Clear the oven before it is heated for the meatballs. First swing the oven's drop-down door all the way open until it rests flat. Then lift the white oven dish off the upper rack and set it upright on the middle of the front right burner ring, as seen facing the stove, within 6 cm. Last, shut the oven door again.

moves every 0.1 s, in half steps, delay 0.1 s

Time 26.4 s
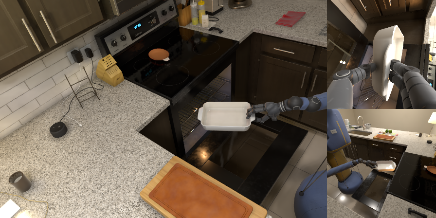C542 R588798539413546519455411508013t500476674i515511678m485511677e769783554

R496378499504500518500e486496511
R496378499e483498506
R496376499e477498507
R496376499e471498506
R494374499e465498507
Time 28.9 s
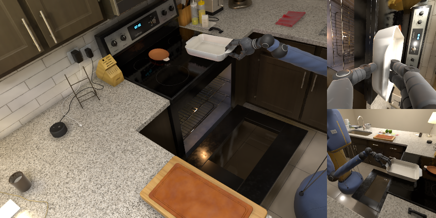C542 R571732628433546558465411530013t500475674i515510678m485511677e725769582

R476510572511510514500e499476533
R478518553511506514500e503486522
R481520537e507492515
R486516521513502512500e508494511
R490508512513500512500e510494510
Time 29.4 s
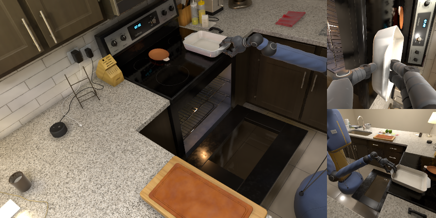C542 R565739647438546563468411533013t500475674i515511678m485511677e720765587

R495500505e515496511
Re512498510
Re509498506
Re509496506
Re509496506
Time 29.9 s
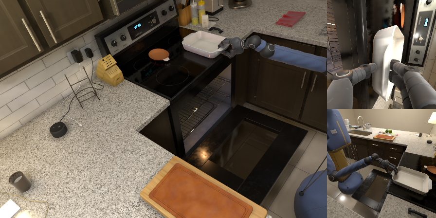C542 R563741649438544564469410532013t500475674i515510678m485511677e720764587

Re509496506
Re509498506
R502494498e509498504
R500504498503500504500t500520493i500485493m500486494e509500502
Rt500506498i500496498m500496498e507498505
R500496498t500499500i500501500m500501500
R502494498t500497500i500503500m500503500
R502492498t500497500i500504500m500504500
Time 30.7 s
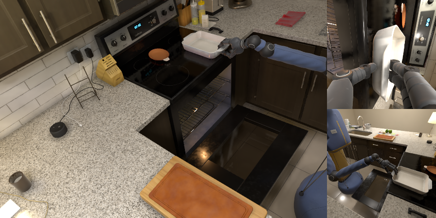C542 R563741649438545564468411532014t500474674i515510678m485511677e719764587

R500492498t500497500i500506500m500506500
R499490496t500486501i500522500m500523500
R499488496t500483502m500520501
R500490498500500500500t500485502m500514501
R502494498t500494501i500506500
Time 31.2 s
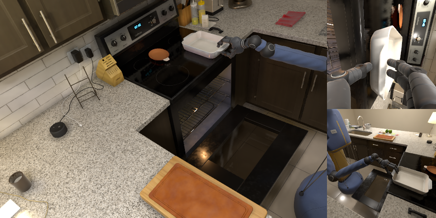C542 R563740649437543565470410531038t500464675i515524678m485525677e720763588

Rt500496501
Rm500501500
hold
Rt500496501
hold
hold
hold
hold
hold
hold
Rt500495501
hold
hold
hold
hold
Rt500495500
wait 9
R521498475t500486500i500509500m500509500
